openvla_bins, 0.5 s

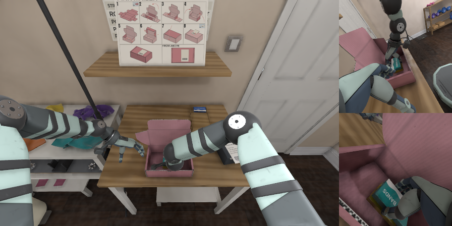R 5 249 682, -1 74 67, 0 -67 74, 50, tips 12 9 104, 17 71 106, 3 71 106, -11 71 102. L -173 204 595, 11 91 39, -95 22 -24, 81, tips 13 11 103, 17 -89 104, 3 -89 105, -11 -90 102. Base. Head 0 42. Camera 1458, 0 -74 -67

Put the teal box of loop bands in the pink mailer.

129 128 129 128 128 128 112 128 128 128 128 128 128 128 128 128 128 128 128 128 128 128 128 128 128 255 128 128 128 128 128 128 128 128 128 128 128 128 128 128 128 128 128
